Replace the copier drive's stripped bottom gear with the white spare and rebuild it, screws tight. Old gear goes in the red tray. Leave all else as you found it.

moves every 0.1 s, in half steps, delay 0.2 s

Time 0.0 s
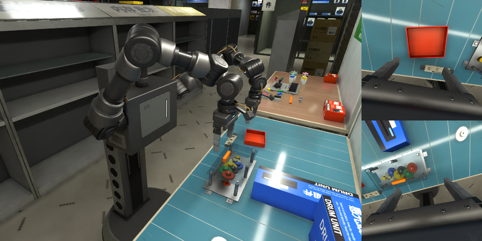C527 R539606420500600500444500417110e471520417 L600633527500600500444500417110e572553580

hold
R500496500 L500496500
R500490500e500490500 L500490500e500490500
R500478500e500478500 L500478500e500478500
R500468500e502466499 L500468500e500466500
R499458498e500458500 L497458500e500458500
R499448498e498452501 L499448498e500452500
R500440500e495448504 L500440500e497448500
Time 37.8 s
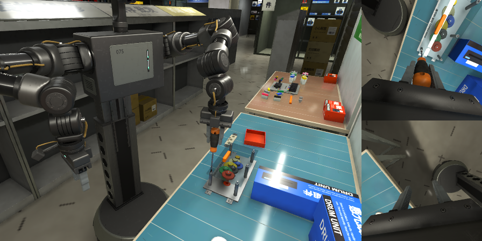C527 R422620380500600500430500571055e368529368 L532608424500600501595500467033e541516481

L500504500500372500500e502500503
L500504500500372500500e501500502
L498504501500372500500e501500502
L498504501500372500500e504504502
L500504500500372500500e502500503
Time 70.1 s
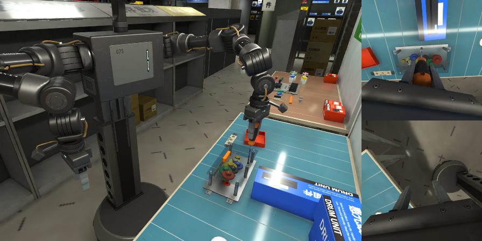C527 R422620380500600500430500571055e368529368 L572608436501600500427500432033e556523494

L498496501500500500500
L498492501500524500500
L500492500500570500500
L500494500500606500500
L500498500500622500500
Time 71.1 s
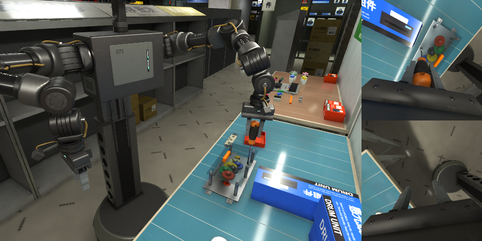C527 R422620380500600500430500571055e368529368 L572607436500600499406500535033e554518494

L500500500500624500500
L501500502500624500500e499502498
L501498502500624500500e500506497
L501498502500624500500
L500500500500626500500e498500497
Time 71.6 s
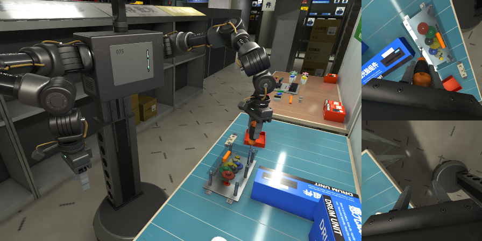C527 R422620380500600500430500571055e368529368 L572607436499600500483500599033e554517493

L500500500500626500500e499502498
L499500498500626500500
L500500500500626500500e499502498
L500498500500624500500e500502500
L501500502500624500500e503506500
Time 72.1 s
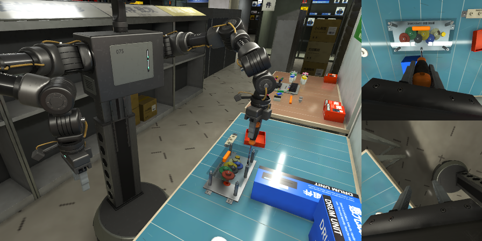C527 R422620380500600500430500571055e368529368 L572607436500600501570500571033e553518493

L501500502500626500500e500498500
L500500500500626500500e500498500
L499498498500624500500e500496503
L499502498500608500500
L500508500500580500500e503508500
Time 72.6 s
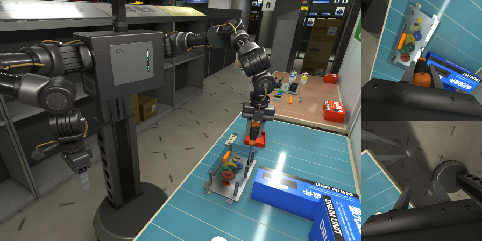C527 R422620380500600500430500571055e368529368 L573607436501600501594500465033e553518493

L500510500500522500500
L501506502500452500500
L501504502498400501500
L501504502498376501500
L501504502500372503500e506520501
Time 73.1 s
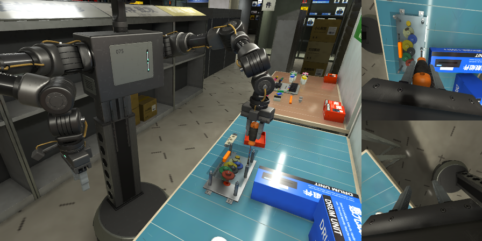C527 R422620380500600500430500571055e368529368 L572608436501600501583499445033e554519492

L500504500501372502500e500508500
L498504501500372500500e502506499
L498504501500372500500e503504500
L498504501500374500500e502500503
L498504501500372503500e501500502
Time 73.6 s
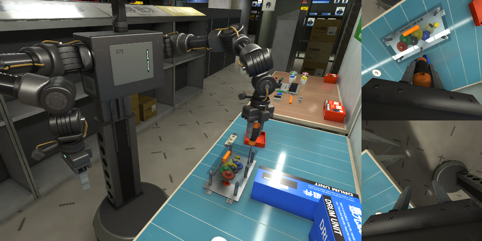C527 R422620380500600500430500571055e368529368 L572608436500600501594500535033e555523493

L498504501501374502500e501502502
L498504501501374502500e501502502
L498504501500372500500e502500503
L498504501500372500500e504502505
L498504501500372500500e504502505
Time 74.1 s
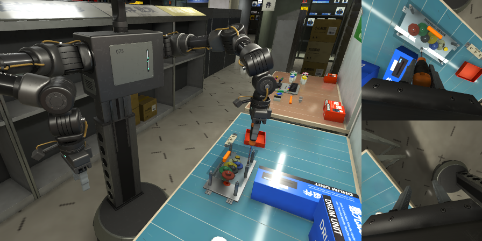C527 R422620380500600500430500571055e368529368 L572608436500600500507500600033e555523493

L500504500500372503500e503506500
L500504500500374503500e502502503
L500504500500372503500e502500503
L497504500500372500500e500500500
L499504498500372500500e500508497
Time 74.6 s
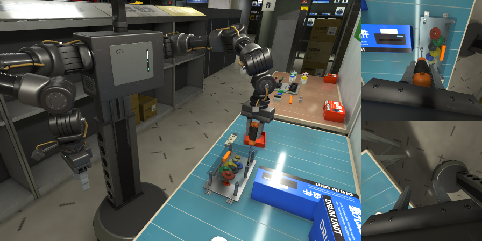C527 R422620380500600500430500571055e368529368 L572608436500600499417500556033e556523494

L500504500500374500500e501504502
L500504500500372503500e500500500
L500504500498398501500
L500504500498442501500
hold
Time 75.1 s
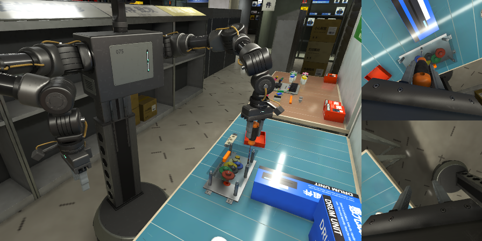C527 R422620380500600500430500571055e368529368 L572608436501600499406501465033e556523494

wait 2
L500498500
L500492500501506502500
L500492500501546502500
L498494501500590500500e493472500
L498498501499618498500
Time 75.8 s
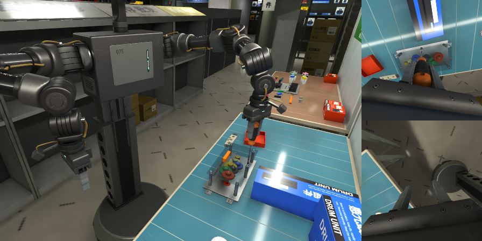C527 R422620380500600500430500571055e368529368 L572607436501600499417500444033e556523494

L498496501500624500500
L498498501500624500500e495488496
L500500500500624500500e498498497
L503500500500624500500e501504502
L501500502500626500500
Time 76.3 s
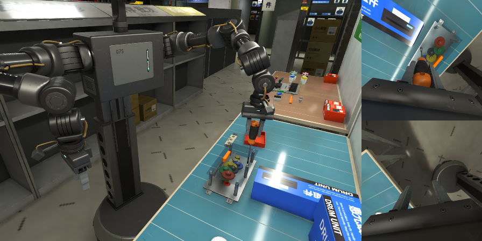C527 R422620380500600500430500571055e368529368 L572606436500600500404500529033e554517494

L501498502500626500500e499500498
L498498501500626500500
L500500500500624500500e499502498
L500500500500624500500e499502498
L502500499500626500500e499504498
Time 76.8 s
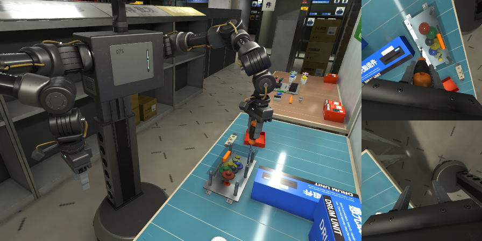C527 R422620380500600500430500571055e368529368 L572607436499600500478500598033e554517493

L502498499500624500500e499502498
L501500502500626500500e499500498
L500498500500626500500e500500500
L500500500500626500500e499500498
L499500498500624500500e498500497
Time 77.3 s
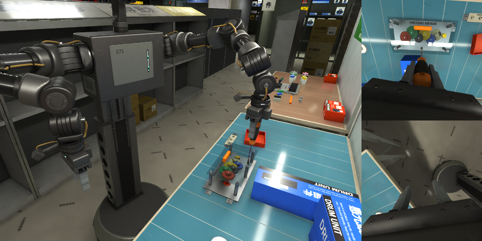C527 R422620380500600500430500571055e368529368 L572607436500600501573500568033e553518493

L500500500500624500500e499498498
L500498500500624500500e500498500
L498498501500626500500e503504500
L498500501500620500500
L500506500500596500500e503508500
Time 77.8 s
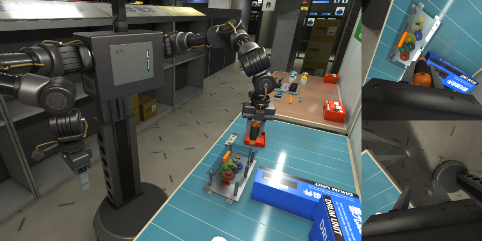C527 R422620380500600500430500571055e368529368 L573607436501600501596500471033e553517492

L500510500500556500500
L500510500501486502500
L500504500500422500500
L501504502500384500500
L500504503498374501500e510522503
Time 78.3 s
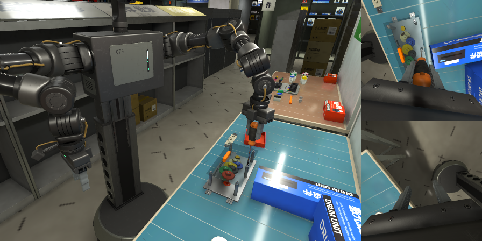C527 R422620380500600500430500571055e368529368 L572608436501600501562500422033e554519493

L501504502498372501500e505510504
L500504503498374501500e504500505
L498504501500374500500
L498504501500372500500e503506500
L500504500501372502500e500502500
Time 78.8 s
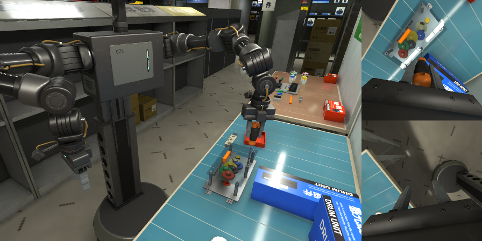C527 R422620380500600500430500571055e368529368 L573608436500600501599500510033e555522493

L500504500500372503500e500498500
L498504501500374500500
L498504501500374500500e504506502
L498504501500372500500e502498503
L500504500500372503500e501498502
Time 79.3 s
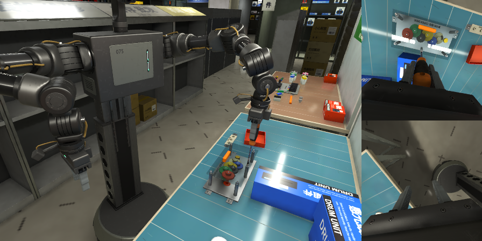C527 R422620380500600500430500571055e368529368 L572608436500600500541500591033e555523493

L498504501501374502500e500502500
L498504501501374502500e501500502
L498504501500372500500e502498503
L498504501500372500500e502502503
L500504500500372503500e502504503
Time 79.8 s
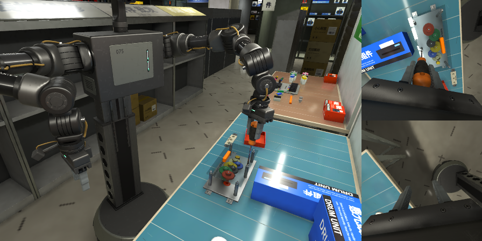C527 R422620380500600500430500571055e368529368 L572608436500600500451500587033e556523494

L500504500500372503500e501502502
L500504500500372503500e501500502
L499504498500380500500e500502500
L500504500500418500500
hold
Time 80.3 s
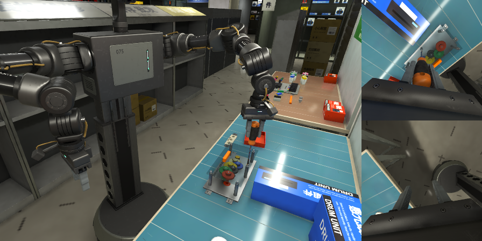C527 R422620380500600500430500571055e368529368 L572608436500600499400500490033e556522494

hold
hold
L500498500
L498492501501506502500
L498492501501544502500
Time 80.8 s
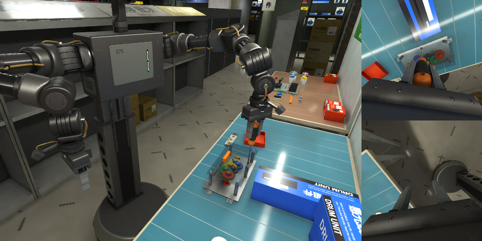C527 R422620380500600500430500571055e368529368 L572608436501600499410500457033e556523494

L498494501500588500500
L500498500499618498500e492472499
L500498500500624500500
L501498502500624500500e494486499
L501498502500624500500
